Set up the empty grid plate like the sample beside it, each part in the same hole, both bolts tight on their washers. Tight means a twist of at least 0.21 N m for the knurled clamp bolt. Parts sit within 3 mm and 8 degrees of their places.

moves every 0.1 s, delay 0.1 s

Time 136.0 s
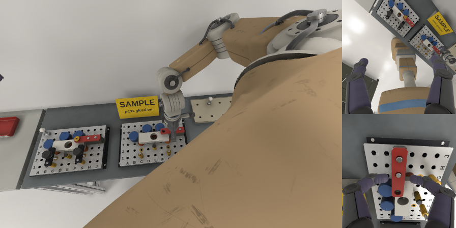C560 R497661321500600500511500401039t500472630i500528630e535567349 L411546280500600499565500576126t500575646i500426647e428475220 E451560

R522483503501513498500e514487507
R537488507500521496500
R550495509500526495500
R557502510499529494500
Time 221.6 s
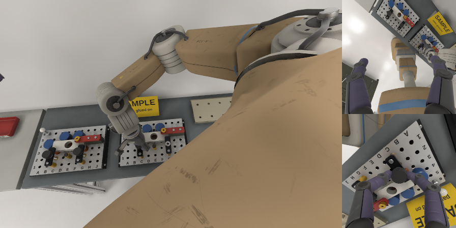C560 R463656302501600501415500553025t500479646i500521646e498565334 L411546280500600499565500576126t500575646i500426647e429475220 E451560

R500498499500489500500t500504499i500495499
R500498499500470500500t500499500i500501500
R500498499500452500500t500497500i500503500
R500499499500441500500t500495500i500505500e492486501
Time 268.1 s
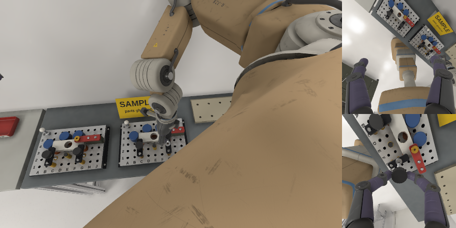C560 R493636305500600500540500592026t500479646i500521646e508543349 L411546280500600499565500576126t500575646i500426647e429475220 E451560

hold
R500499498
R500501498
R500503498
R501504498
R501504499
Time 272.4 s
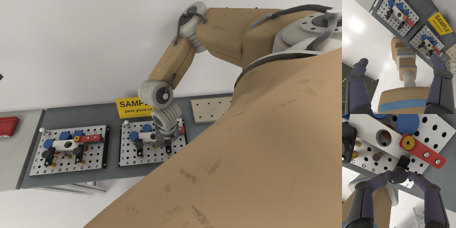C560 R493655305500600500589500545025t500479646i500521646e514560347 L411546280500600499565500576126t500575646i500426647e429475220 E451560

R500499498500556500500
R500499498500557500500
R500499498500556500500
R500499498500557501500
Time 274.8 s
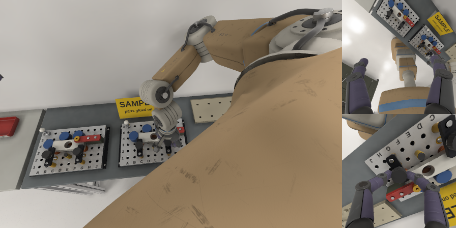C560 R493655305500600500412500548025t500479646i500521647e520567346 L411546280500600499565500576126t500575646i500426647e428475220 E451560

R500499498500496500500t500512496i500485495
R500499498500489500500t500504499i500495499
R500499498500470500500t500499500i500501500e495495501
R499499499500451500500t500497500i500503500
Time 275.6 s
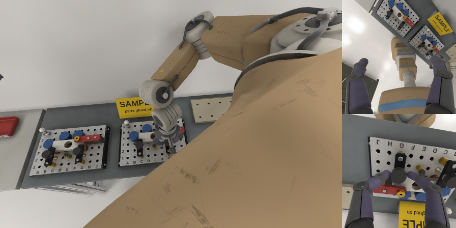C560 R493655305500600500405500469036t500473647i500526647e518564347 L411546280500600499565500576126t500575646i500426647e429475220 E451560

R500498499500439500500
R501498498500438500500
R501498498500438500500e491491500
R501499498500439499500
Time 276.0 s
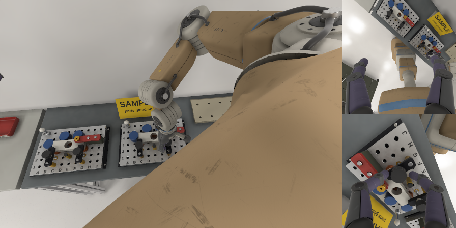C560 R493655305500600500463500407041t500471647i500528647e515561347 L411546280500600499565500576126t500575646i500426647e429475220 E451560

R500499499500439499500
R500499499500437500500
R500498499500437500500
R500498499500438500500e491490499
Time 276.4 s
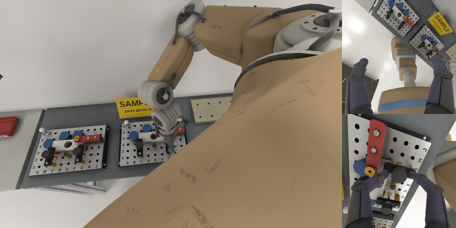C560 R493655305500600500547500411041t500471647i500528647e512558347 L411545280500600499565500576126t500575646i500426647e429475220 E451560

R500498499500438500500
R500499499500439500500
R500499498500438500500e497498499
R500498498500439500500
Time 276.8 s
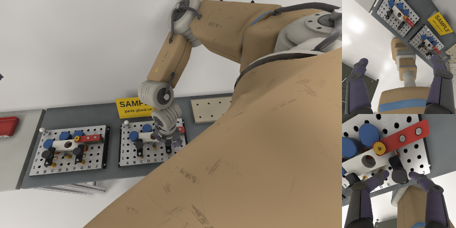C560 R493655305500600500598500480041t500471647i500528647e509555347 L411546280500600499565500576126t500575646i500426647e429475220 E451560

R501498499500438500500e500499500
R500498499500438500500e502501500
R500499499500437500500
R500499499500438500500e501500500
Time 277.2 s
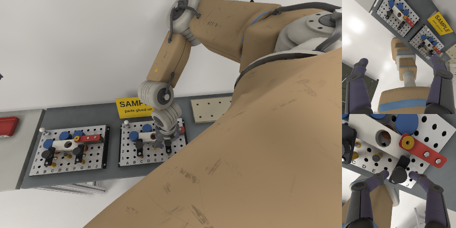C560 R493655305500600500579500561041t500471647i500528647e509554347 L411545280500600499565500576126t500575646i500426647e429475220 E451560

R500499499500439500500
R501499499500439500500
R500498498500438500500
R500498498500442500500
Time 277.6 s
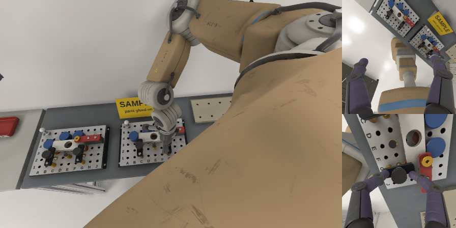C560 R493655305500600500505500600041t500471647i500528647e508554346 L411546280500600499565500576126t500575646i500426647e429475220 E451560

R500498499500463499500
R500499499500484500500
hold
hold
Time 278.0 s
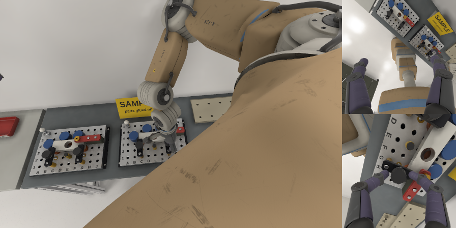C560 R493655305500600500451500587041t500471647i500528647e506552346 L411546280500600499565500576126t500575646i500426647e429475220 E451560

Rt500506500i500494500
hold
Rt500506500i500494500
Rt500506500i500494500
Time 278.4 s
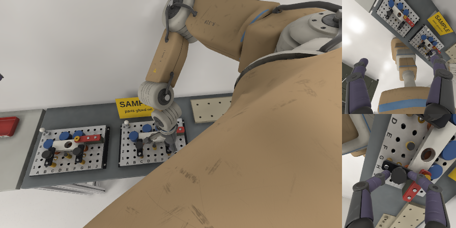C560 R493655305500600500451500587033t500475647i500524647e506552346 L411546280500600499565500576126t500575646i500426647e429475220 E451560

Rt500502500i500494500
Rt500504498i500495498
Rt500509496i500487495
Rt500515494i500480492
R501498499500503500500t500516494i500479491
R501498499500522500500i500479492
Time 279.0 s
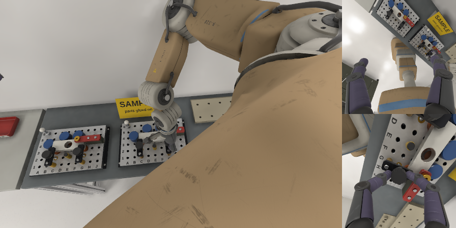C560 R493655305500600500452500587026t500478646i500521647e506552346 L411546280500600499565500576126t500575646i500426647e429475220 E451560

R500498499501543500500
R500498499501556500500
R500498498500557500500
R500498498500558500500
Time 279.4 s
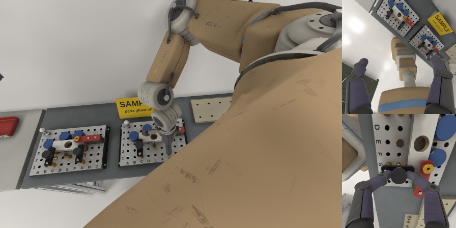C560 R493655305500600501499499600025t500479646i500521646e508554346 L411546280500600499565500576126t500575646i500426647e429475220 E451560

R501498498500559500500
R500498498501557501500
R500498498501558500500
R500497498500557500500e504504500
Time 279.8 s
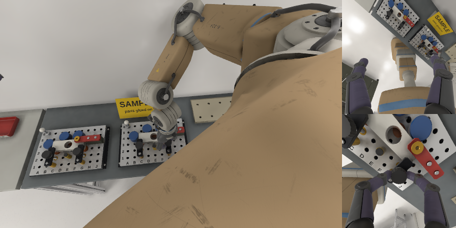C560 R493655305500600500573500569025t500479646i500521646e512558347 L411546280500600499565500576126t500575646i500426647e429475220 E451560

R500498498500558501500
R500498498501558501500
R500497498501557500500
R500497498500558500500
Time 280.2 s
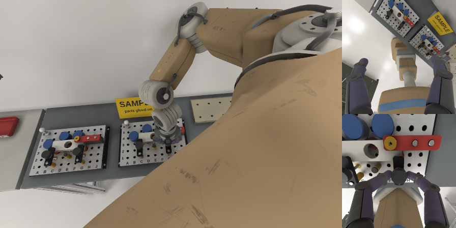C560 R493655305500600500600500496025t500479646i500521647e514560347 L411545280500600499565500576126t500575646i500426647e429475220 E451560

R500498498500558501500
R499498498500558501500
R499497498500558500500e503503499
R499497498500558500500
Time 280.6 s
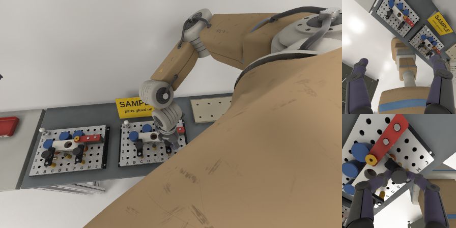C560 R493655305500600500566500425025t500479646i500521647e517563347 L411545280500600499565500576126t500575646i500426647e428475220 E451560

R499497498501557500500e499500500
R499497498501558501500e497498500
R499497498501559501500
R499497498500559501500e502500500
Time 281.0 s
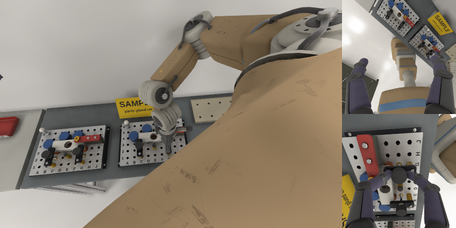C560 R493655305500600500491500400025t500479646i500521647e517564346 L411546280500600499565500576126t500575646i500426647e428475220 E451560

R499497499500557500500e498496501
R499497499500557500500
R499497499501557500500
R499497499501559500500e499497502
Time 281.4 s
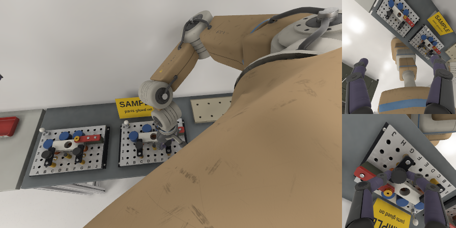C560 R493655305500600500421500438025t500479646i500521647e517564346 L411546280500600499565500576126t500575646i500426647e428475220 E451560

R499497499500557501500e497495501
R500497499500559501500
R500497499500555500500
R500497499500535500500
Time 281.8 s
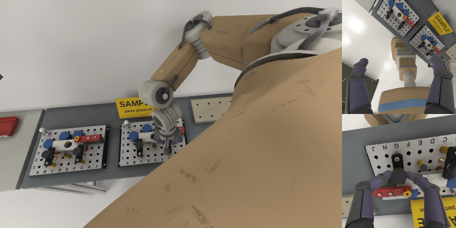C560 R493655305500600500401500516025t500479646i500520647e518564346 L411546280500600499565500576126t500575646i500426647e428475220 E451560

R500497499501514500500
hold
hold
R500497499500496500500t500511496i500484494
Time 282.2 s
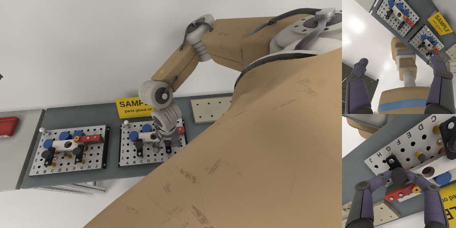C560 R493655305500600501411500545025t500479646i500521647e519566346 L411545280500600499565500576126t500575646i500426647e429475220 E451560

R500497499500489500500t500504499i500494498
R500497499500470500500t500499500i500501500e496493502
R500497499500451500500t500497500i500503500
R500498499500441499500t500496500i500505500
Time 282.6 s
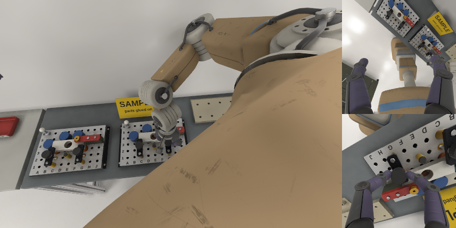C560 R493655305500600500404500527028t500477646i500521647e518565346 L411545280500600499565500576126t500575646i500426647e429475220 E451560

R501499499500438499500t500494500i500507500
R501499498500438499500t500496500i500505500e491491501
R500498499500439500500
R500498498500438500500
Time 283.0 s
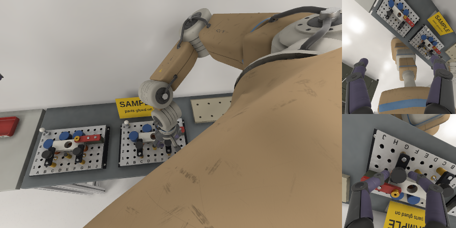C560 R493655305500600500415500447040t500471646i500527647e516562347 L411546280500600499565500576126t500575646i500426647e429475220 E451560

R501498498500439499500t500501500
R501499498500437499500e491491500
R500499499500438499500
R500499499500439500500
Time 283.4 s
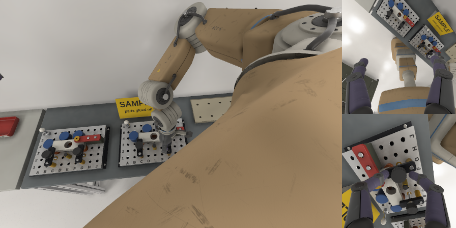C560 R493655305500600500486500401040t500472646i500528647e513559347 L411546280500600499565500576126t500575646i500426647e429475220 E451560

R500498499500439500500
R500498499500438500500e492490500
R500498499500438499500
R500499498500439499500
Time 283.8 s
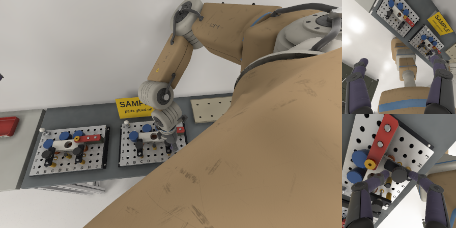C560 R493655305500600500567501426040t500472646i500528647e510556347 L411546280500600499565500576126t500575646i500426647e429475220 E451560

R500499498500438500500e500500500
R500498499500440500500
R501498499500440500500e503501501
R500499499500439500500
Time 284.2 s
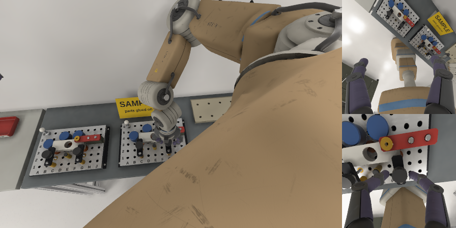C560 R493655305500600500600500503040t500472646i500528647e508554347 L411546280500600499565500576126t500575646i500426647e429475220 E451560

R501499499500438500500e500499500
R500498499500439499500e501501500
R500498499500438499500
R500499498500438500500e502501501
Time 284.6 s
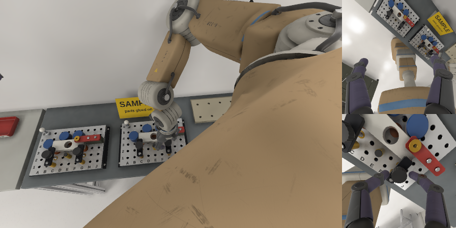C560 R493655305500600500563500577040t500472646i500528647e508554347 L411546280500600499565500576126t500575646i500426647e429475220 E451560

R500499498500438500500
R501499499500438500500
R500498499500442500500
R500498499500462500500
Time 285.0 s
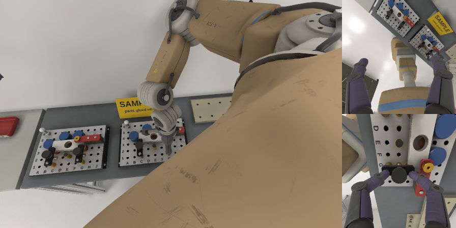C560 R493655305500600501482499598040t500472646i500528647e507554346 L411546280500600499565500576126t500575646i500426647e429475220 E451560

hold
hold
hold
Rt500506500i500495500
hold
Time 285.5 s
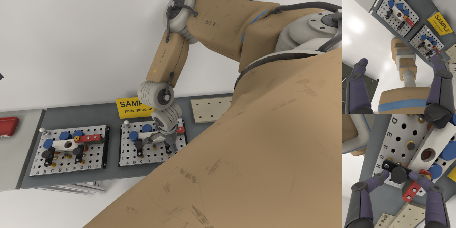C560 R493655305500600501450499587040t500472646i500528647e506552346 L411546280500600499565500576126t500575646i500426647e429475220 E451560

Rt500506500i500495500
Ri500495500
Rt500500499i500495500
Ri500495500
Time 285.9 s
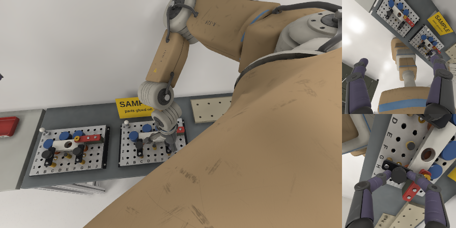C560 R493655305500600500451500587029t500477647i500523647e506552346 L411546280500600499565500576126t500575646i500426647e429475220 E451560

Rt500507498i500493498
Rt500513496i500486494
Rt500518494i500480491
Ri500480492
R500498499500512500500
R500498499500533500500t500515495
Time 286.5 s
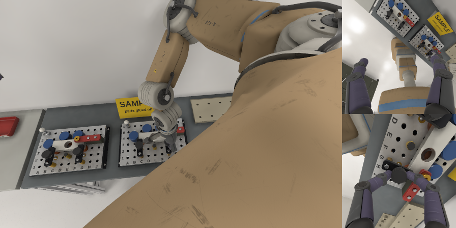C560 R493655305500600500452500588025t500479646i500521646e506552346 L411546280500600499565500576126t500575646i500426647e429475220 E451560

R500498499500550500500
R500498499500558500500
R500498499501558500500
R500499498501558500500
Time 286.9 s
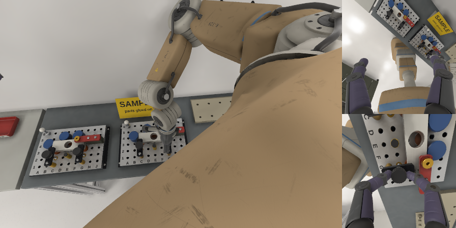C560 R493655305500600500519500598025t500479646i500521646e509555347 L411546280500600499565500576126t500575646i500426647e429475220 E451560

R500498498501557501500
R500498498500559501500
R500498498500559500500
R500498498500558500500
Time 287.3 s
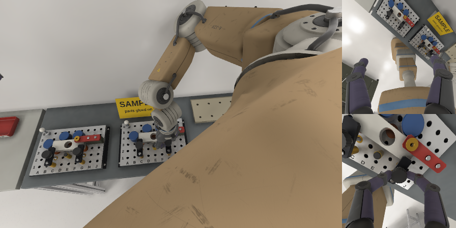C560 R493655305500600500584500554025t500479646i500521646e513559347 L411546280500600499565500576126t500575646i500426647e429475220 E451560

R500498498501557500500e504505500
R500498498501557500500
R500498498500557500500
R500498498500557500500
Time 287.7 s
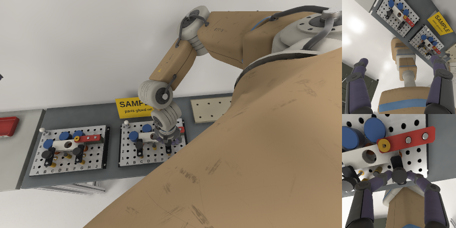C560 R493655305500600500597500476025t500479646i500521647e515561347 L411546280500600499565500576126t500575646i500426647e428475220 E451560

R500498498500558500500
R500498498501558500500e503504499
R500498498501558501500
R500498498501557501500e498498501
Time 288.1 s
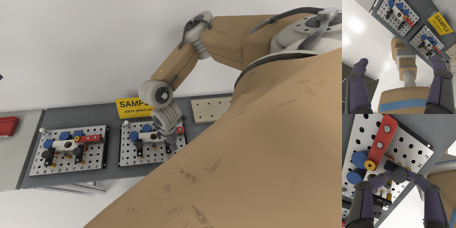C560 R493655305500600500550500413025t500479646i500521647e518564346 L411546280500600499565500576126t500575646i500426647e428475220 E451560

R499498498500558500500
R499498498500558500500
R499498498500558500500e499498500
R499498498500558501500e497495501
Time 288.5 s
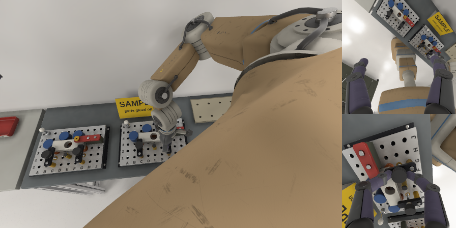C560 R493655305500600500471500404025t500479646i500521646e518565346 L411545280500600499565500576126t500575646i500426647e428475220 E451560

R499498498500558501500
R499498498500558500500e499498501
R499498499500558500500
R499498499501558500500e500500500
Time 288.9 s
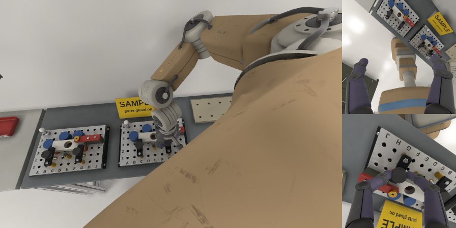C560 R493655305500600500411500455025t500479646i500521646e517564346 L411545280500600499565500576126t500575646i500426647e428475220 E451560

R500498499501559500500
R500498499501558500500
R500498499500546501500
R500498499500525501500
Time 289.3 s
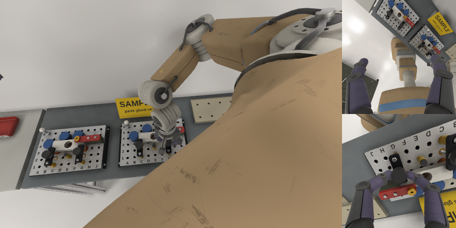C560 R493655305501600500406500533025t500479646i500521646e518566346 L411546280500600499565500576126t500575646i500426647e428475220 E451560

hold
hold
hold
R500498499500496500500t500507498i500489497
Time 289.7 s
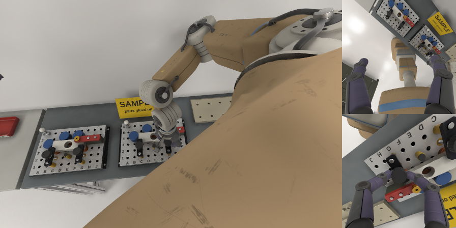C560 R493655305500600500411500545025t500479646i500521646e520567346 L411546280500600499565500576126t500575646i500426647e428475220 E451560

R500498499500489500500t500501500i500499500
R500498499501470500500t500498500i500502500e493493501
R500498499501451500500t500496500i500504500
R500498499500441499500t500494499i500506499
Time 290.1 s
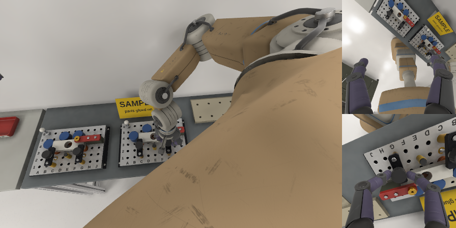C560 R493655305500600501402500519030t500476647i500523647e519566346 L411546280500600499565500576126t500575646i500426647e428475220 E451560

R500498498500438499500t500494499
R500499498500439499500t500497500i500504500
R500499498500438500500e493492502
R500498499500439500500
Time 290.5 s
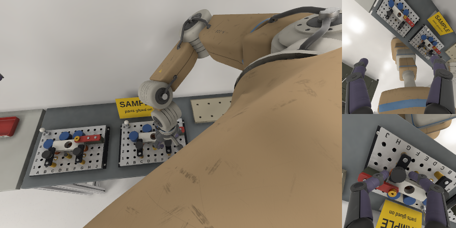C560 R493655305500600501422500437041t500471646i500528646e516563346 L411546280500600499565500576126t500575646i500426647e428475220 E451560

R501498499500440499500
R501498499500438499500
R500499498500438499500e491491500
R500499498500439500500
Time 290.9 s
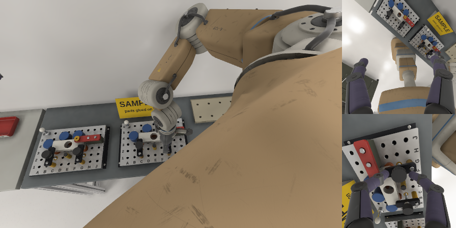C560 R493655305500600500497500400041t500471646i500528647e514560347 L411545280500600499565500576126t500575646i500426647e429475220 E451560

R500499499500440500500
R500498499500439500500
R500498499500439499500e490490499
R500498498500438499500
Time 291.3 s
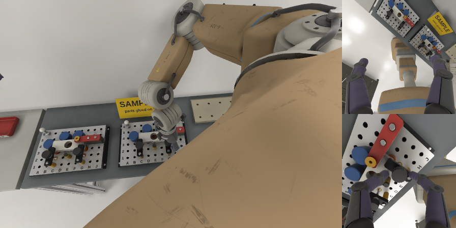C560 R493655305500600500573500432041t500471646i500528647e511557347 L411546280500600499565500576126t500575646i500426647e429475220 E451560

R500499499500438499500
R501499498500438500500e500498501
R501499499500438500500
R501498499500438500500e503501501
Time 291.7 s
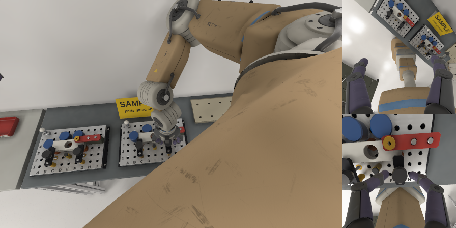C560 R493655305500600501599500512041t500471646i500528647e508554346 L411546280500600499565500576126t500575646i500426647e429475220 E451560

R500498499500440500500
R500499499500440500500e500498501
R500499498500439499500e501501501
R500499499500438499500
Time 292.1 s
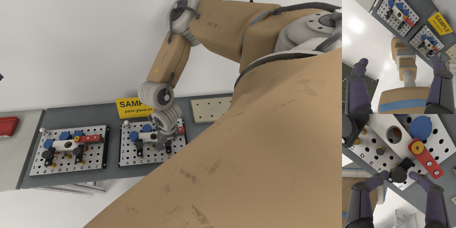C560 R493655305500600501555500583041t500471646i500528647e508554346 L411546280500600499565500576126t500575646i500426647e428475220 E451560

R500498499500439500500
R500498499500439500500
R500498498500443500500
R500499498500463499500
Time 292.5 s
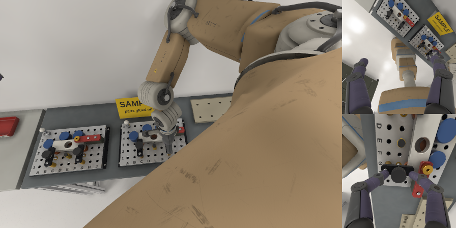C560 R493655305500600501473499596041t500471646i500528647e507553346 L411546280500600499565500576126t500575646i500426647e429475220 E451560

R500499499500485500500
hold
hold
Rt500506500i500495500
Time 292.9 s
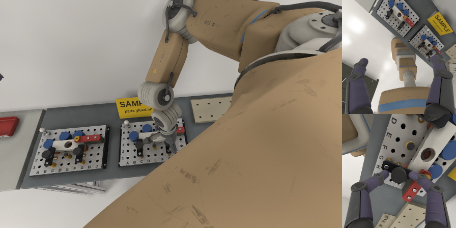C560 R493655305500600501452499587041t500471646i500528647e506552346 L411546280500600499565500576126t500575646i500426647e429475220 E451560

hold
Rt500506500i500495500
Rt500506500i500495500
Rt500501500i500495500
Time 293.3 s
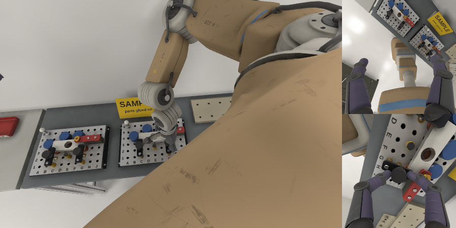C560 R493655305500600500452499588030t500477646i500524647e506552346 L411546280500600499565500576126t500575646i500426647e429475220 E451560

Ri500495500
Rt500505498i500495498
Rt500512496i500488495
Rt500517494i500481492
Ri500480492
R500498499500504500500
R500498499500523500500
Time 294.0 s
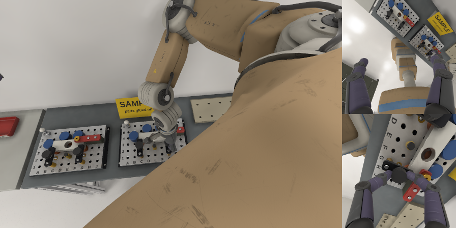C560 R493655305500600500452500588025t500479646i500521646e506552346 L411546280500600499565500576126t500575646i500426647e429475220 E451560

R500498499500543500500
R500498499500555500500
R500498499501558500500
R500498499501557500500e505505501
